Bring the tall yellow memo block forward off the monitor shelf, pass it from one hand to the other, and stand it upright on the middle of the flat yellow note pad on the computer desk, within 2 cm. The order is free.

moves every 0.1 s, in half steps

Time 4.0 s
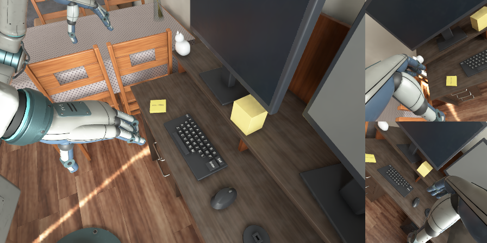C548 R466576307501600501579499562093t515490622i521603619m504605623r487605619l472601598e419557213 L431576411501600500422501438093t515510622i521397619m504395623r487394619l472398598e356594410

hold
Rt500498500i500502499
Rt500491498i500510495m500506497r500503499
Rt499482493i500522486m500513492r500506497l499506496
Rt500478488i500523483m500520487r500519488l499511492
Rt501482487i500517485m500519486r500522483l498517485
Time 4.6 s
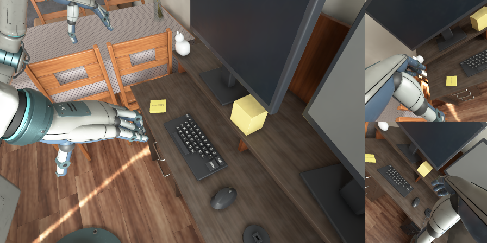C548 R466576307501600501579499562093t515470614i521626605m504621613r487618613l471609593e419557213 L431576411501600500422501438093t515510622i521397619m504395623r487394619l472398598e356594410

Rt499490489i500507491m500511490r500521483l498515484
Rt500495493i500503496m500508492r500509491
Rr500504496
Rl499503496
R500504500 L500504500
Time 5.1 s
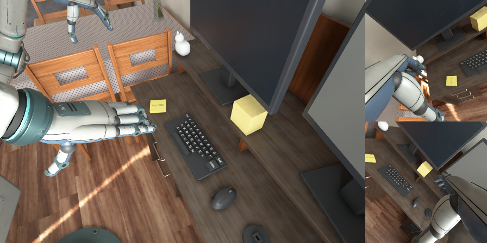C548 R466576307501600501579499562093t515463605i521631599m504632603r487632600l469622579e419557213 L431576411501600500422501438093t515510622i521397619m504395623r487394619l472398598e356594410

R500518500e500518500 L500518500e500518500
R500534500e500536500 L500534500e500534500
R500546500e501544498 L502546501e500544500
R502550501e503544497 L502550501e499548502
R500548500e501542498 L500548500e499546502
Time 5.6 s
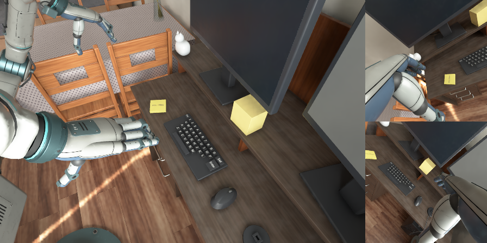C548 R466586307501600501579499562093t515463605i521631599m504632603r487633600l468624577e419566213 L431586411501600500422501438093t515510622i521397619m504395623r487394619l472398598e356603410

R500542500e500540500 L498542499e500540500
R500540500e500540500 L498538499e500538500
R500538500e500538500 L500536500e500536500
R500532500e499538502 L500534500e501534498
R500518500e496530505 L500520500e504524498
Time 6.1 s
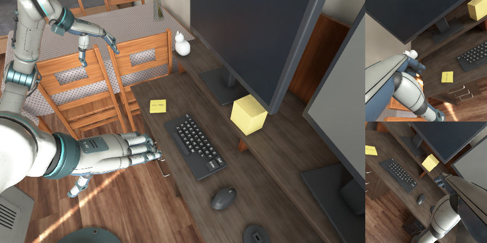C548 R466597307500600501579499562093t515463605i521631599m504632603r487633600l468624577e419576213 L431597411501600500422501438093t515510622i521397619m504395623r487394619l472398598e356614410

hold
hold
L500500500
hold
hold
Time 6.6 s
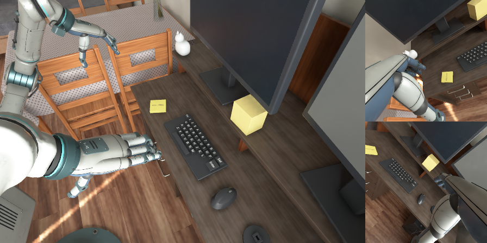C548 R466597307501600501579499562093t515463605i521631599m504632603r487633600l468624577e419578213 L431597411501600500422501438093t515510622i521397619m504395623r487394619l472398598e356615410

R523512498500500487500t500508507i500488511m500488511r500487511l503491511 L525514492500504494500
R542522497498502475500t500511510 L551530486499510489500
R555528497496502468500t500511508i500487510m500487510r500487510l503491511 L567540483499514486500
R559530498494500464500t500509505l501497504 L572542480497514485500
R559532498494498464500t501507504i500496502m500498500l501497502 L572542480497514482500
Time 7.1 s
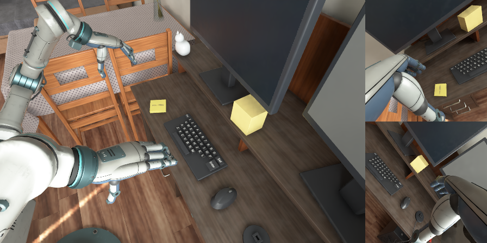C548 R480603306527596497576480562093t515476615i521616611m504618615r487618612l471614589e420579211 L447605407512599498416509446093t515510622i521397619m504395623r487394619l472398598e357618410

R561532497494498464500t500499500m500499501l500499501 L575542480497514482500
R561532497491496464500t500501500 L575544480497514482500
R561532497489494464500t500506503i500496502m500497502 L575544480497516482500
R559532498487492466500t500498499i500500501m500499500 L574544481497516482500
R559532498487492466500t500501500m500499500 L575544480497514482500
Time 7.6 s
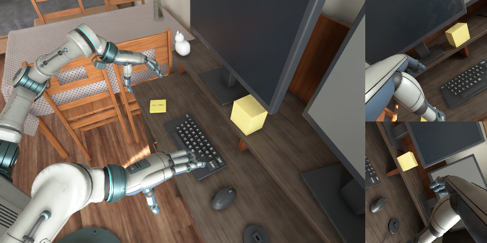C548 R496611305555583491565464567093t515480618i521613613m504616616r487617612l471613590e422582211 L466616402525597494412520457093t515510622i521397619m504395623r487394619l472398598e360621411

R559532498486490467500t500510503i500496501m500497501 L575544480497514482500
R559532498485488469500t500500499i500501499m500501500 L575544480496514480500
R559532498483488470500 L574542481496514480500
R559532498482488472500 L575544480497514482500
R559532498481486473500 L577544481497514482500
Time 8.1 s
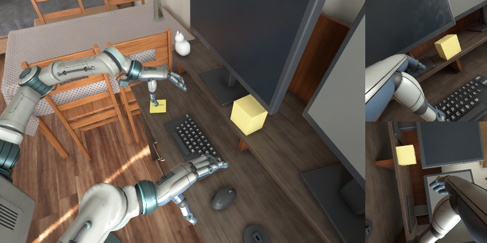C548 R513618305577562487546459579093t515479616i521615612m504617616r487617612l471613590e428586213 L487627396539591487411533469093t515510622i521397619m504395623r487394619l472398598e365621411

R559532498479484472500e531532503 L578546482497514482500
R558530500480482475500e533536502 L577542484497514482500
R558530500478482476500e530536505 L575542483497514482500e546508492
R557530501477482478500e529536506 L575540486497514482500
R557530504476482479500e528536508 L573538489497512482500
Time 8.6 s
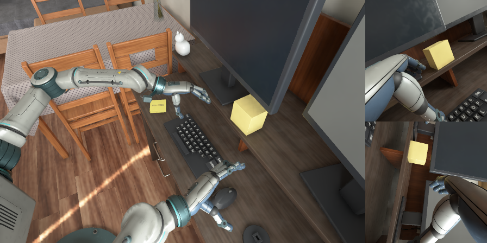C548 R532627305592537491521471593093t515478616i521616611m504617616r487617612l471613590e436595215 L510639391551583478414548481093t515510622i521397619m504395623r487394619l472398598e378621409

R557530504474480481500 L563530494497510485500
R556528506476480482500 L549524495499508489500
R553526509476480485500 L527512496
R551526512475480486500 L508504499500502497500
R542522512478482489500
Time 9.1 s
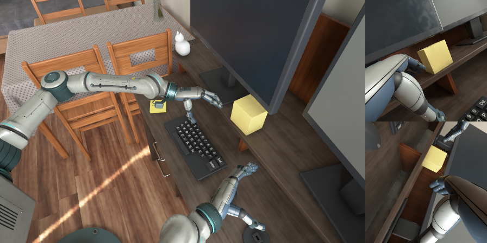C548 R547634308598522501500494600093t515478616i521616611m504617616r487617612l471613590e443603220 L519643390555579475417553485093t515510622i521397619m504395623r487394619l472398598e387623406

R531516513482486490500
R518508507491492495500
hold
R500500500
hold
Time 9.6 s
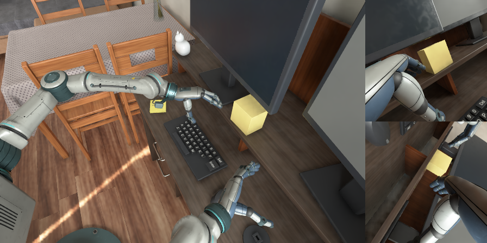C548 R550636309598519505495500600093t515478616i521616611m504617616r487617612l471613590e445607223 L519643390555579475417553485093t515510622i521397619m504395623r487394619l472398598e386623406

R500500500 L506500502
L528504511
L551508520
L567510526
L567510523
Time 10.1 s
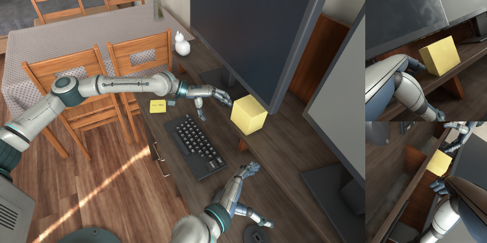C548 R550636309598519504496500600093t515478616i521616611m504617616r487617612l471613590e445607223 L531644395555580474416553485093t515510622i521397619m504395623r487394619l472398598e396625401

L552510507
L536506489
L525500474
L520500467
L518498463
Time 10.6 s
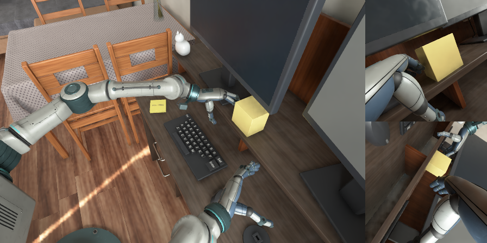C548 R550636309598519504495500600093t515478616i521616611m504617616r487617612l471613590e445607223 L539646390555579475417553485093t515510622i520396619m504395623r487394619l472398598e406627394

L518500460
L517498459i502500500e515498486
L515500460
L517502462
L517500462i502500500
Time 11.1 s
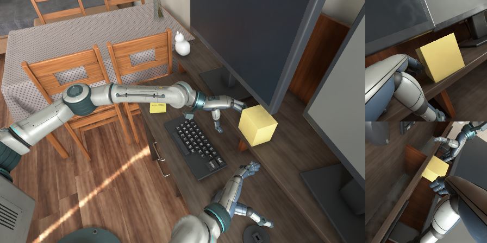C548 R550636309598519504496500600093t515478616i521616611m504617616r487617612l471613590e445607223 L543646381555579475417553485093t515510622i520396619m504395623r487394619l472398598e411625390

L517500462
L514498465501500498500i502500500
L508498478
Li502500500
hold
hold
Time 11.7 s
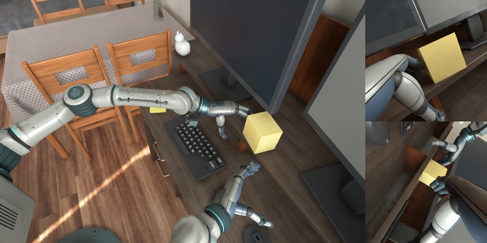C548 R550636309598519505495500600093t515478616i521616611m504617616r487617612l471613590e445607223 L546645374556579475417554485093t515510622i522397619m504395623r487394619l472398598e414623387

L502500488i501500500
L504500474
L506500463
L510500461i501502500
L512498461i501503501
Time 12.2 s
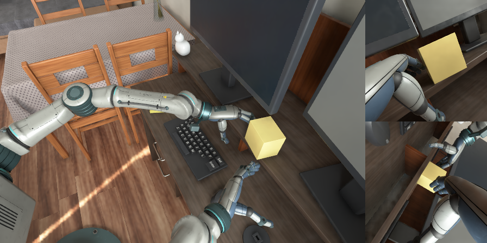C548 R550636309598519504495500600093t515478616i521616611m504617616r487617612l471613590e445607223 L547646368556579475417554485093t515510622i522397619m504395623r487394619l472398598e415620384

L514500462i500505502
L516500466i500507502
L513500472i500505501
L511502481
R499500504 Li500503501
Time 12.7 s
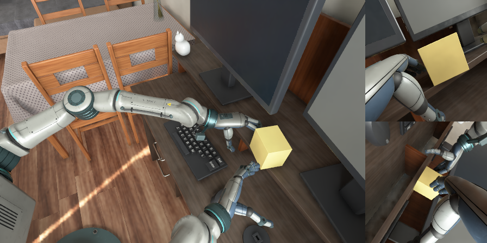C548 R550636309598519504496500600093t515478616i521616611m504617616r487617612l471613590e445607223 L552645359556579475417554485093t515510622i521403620m504395623r487394619l472398598e419618378

R495500530498500499500 L495500512i500503501
R489502559498502499500 L482498530i500504501
R483502585498504499500e505492568 L459490539i500496499e461484548
R480502594500504497500e502494578 L438482539499498502500i500492498
R480502594e497494584 L427474533495492512500i500491498
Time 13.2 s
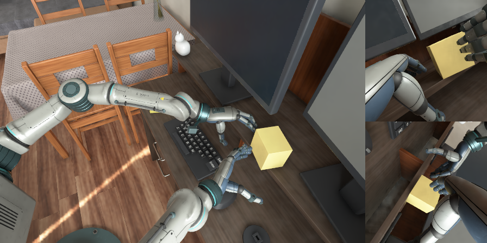C548 R548636323598519503497500600093t515478616i521616611m504617616r487617612l471613590e446605237 L546644365556579475417554485093t515510622i521404621m504395623r487394619l472398598e411614386

R483502588501504498500e493498586 L427466527491486523500
R486502575e490502576 L434454522488482529500
R486502559498502499500e488500561 L442444519488480529500
R492500530e491498535 L451432514489480528500
R498500509 L457424511489480528500
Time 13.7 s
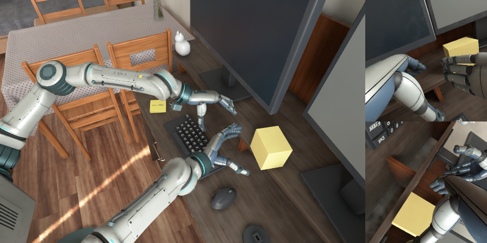C548 R543636344599517500500501600093t515478616i521616611m504617616r487617612l471613590e443605255 L526630373541588475411531465093t515510622i521397619m504395623r487394619l472398598e399602391

L462422507490482531500
L465422507490482531500
L467422508489482528500
L465424510491482526500
L468434507492484525500
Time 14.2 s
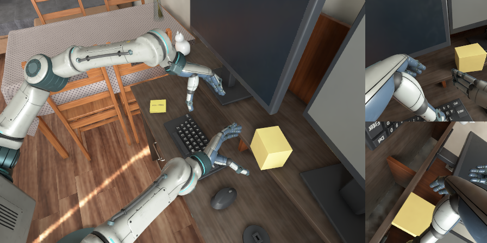C548 R543636344599517500500501600093t515478616i521616611m504617616r487617612l471613590e443605255 L517612375524593471414506449093t515510622i521397619m504395623r487394619l472398598e400592383

R500500500 L476446503493486520500
L487468502
hold
L500500500
hold
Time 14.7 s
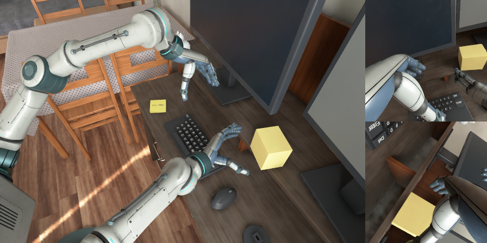C548 R543636344599517500500501600093t515478616i521616611m504617616r487617612l471613590e443605255 L512603376516594469418495443093t515510622i521397619m504395623r487394619l472398598e403590377

hold
hold
R526504504501496496500t500505502i500496503m500495503r500496503l500495504
R552508507502492488500
R562512508502490486500i500495503m500495503r500496503 L502502501499500502500
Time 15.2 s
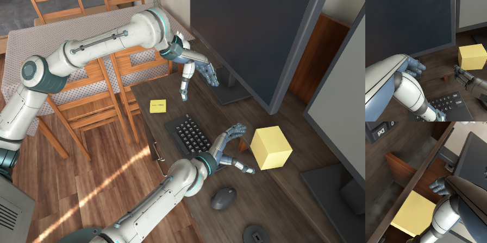C548 R549637345599513503497500600093t515481617i521613614m504614618r487615614l471609593e445612257 L512603376516594469418495443093t515510622i521397619m504395623r487394619l472398598e403590377

R560508507503492487500t500502501i500496502m500497502r500496502l500497502
R547504503502494488500
R533504499501496493500t500501501l500499501
R521508494t500502500m500499500
Rt500511502i500494502m500496501
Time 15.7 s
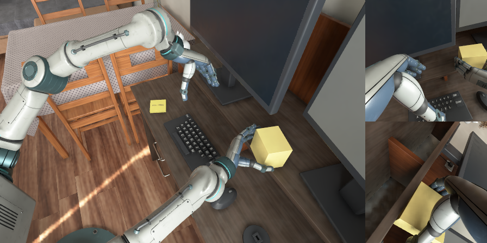C548 R560639345600506508492500600093t515484619i521609616m504611620r487611616l471607595e446631266 L512603376515594468418494443093t515510622i521397619m504395623r487394619l472398598e403590377

Rt500500501i500500501m500500501
Rt500505502i500499501m500499501
Rt500495499i500503499m500502499
Rm500501499 L500500500
R499498502
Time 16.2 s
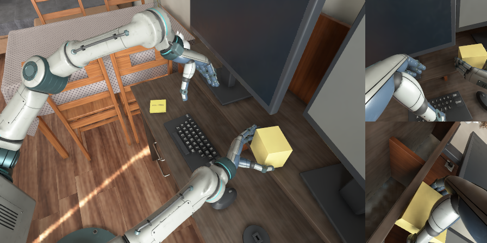C548 R560639345600506508492499600093t515488620i521608616m504610620r487611616l471607595e446632266 L512603376515594468418494443093t515510622i521397619m504395623r487394619l472398598e403590377

hold
R499498502
hold
hold
hold
Rt500504503i500495503m500496503r500497502l500495503 Lt500496501i500502501m500501500r500503500l500502501
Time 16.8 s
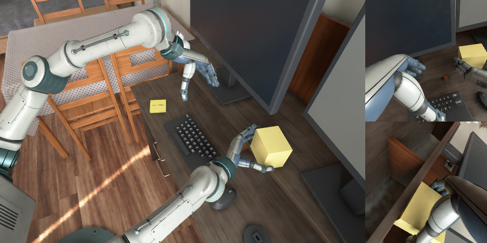C548 R560639345600506508492499600093t515485619i521609616m504610620r487611616l471607595e446631266 L512603376515594468418494443093t515510622i521397619m504395623r487395619l472398598e403590377

Lt500485502i500507502m500504501
Rt500505503i500494503m500495503r500497502l500495503 Lt500494501i500503501m500502500
Rt500505501i500495502m500494501r500496502l500497502 Lt500484501i500507502m500505501
Ri500499500m500494500r500496502 Lt500506498i500497499m500500499
R501500498t500503500m500495500r500496501 Li500497499
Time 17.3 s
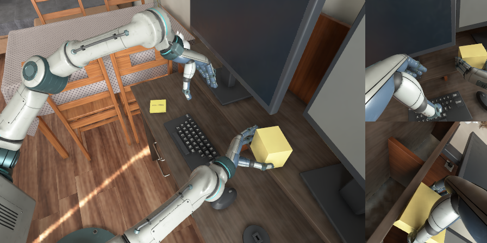C548 R560639345600506508492499600093t515492622i521603619m504602623r488605619l471600599e446631266 L512603376515594468418494443084t515499623i521402621m504399623r488397619l472400599e403590377

Rm500495500r500494500
Rt500503500m500494500
Rt500504500r500495500 Lt500502500
Rt500504500m500495500r500495500l500503498
Rt500512501i500493502m500497500
Rt501526502i500486504m500492501r500498500
